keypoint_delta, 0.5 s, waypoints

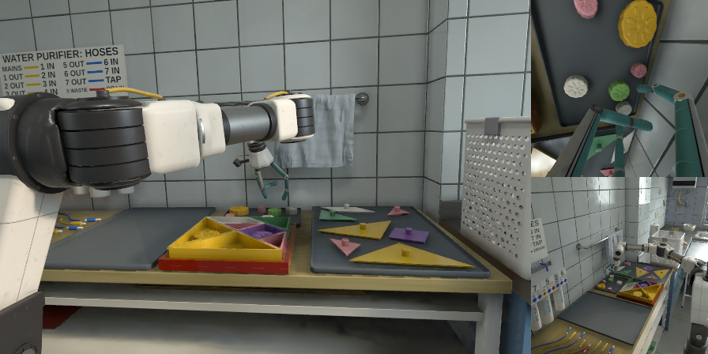R 12 257 1151, 20 93 31, 49 -37 79, 81, tips 0 53 155, 38 23 199, -37 21 199. Base. Camera 324, -1 15 99, 100 4 0

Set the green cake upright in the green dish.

R500546499499502500502496507t500500500i500500500m500500500 B500500500
